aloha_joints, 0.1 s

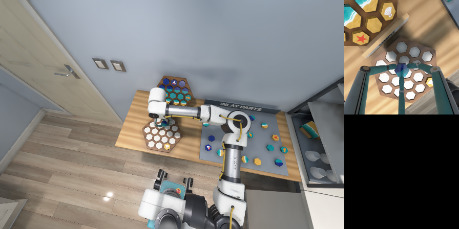R joints 112 2 -88 101 106 -93 -105, 468 163 77, 0 -6 -100, -91 -41 2, 35, tips 0 -23 199, 21 12 199, -21 12 199. Torso joints 272. Base. Camera 131 14 879, 46 13 -88, 26 -97 0
[1.947, 0.041, -1.540, 1.768, 1.849, -1.617, -1.833, 0.20, 0.000, -0.023, 0.199, 0.021, 0.012, 0.199, -0.021, 0.012, 0.199, 0.272, 0.000, 0.000, 0.000]

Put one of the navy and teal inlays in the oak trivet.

[1.928, -0.011, -1.529, 1.712, 1.826, -1.589, -2.008, 0.12, 0.000, -0.014, 0.196, 0.008, 0.005, 0.195, -0.008, 0.005, 0.195, 0.269, 0.000, 0.000, 0.000]
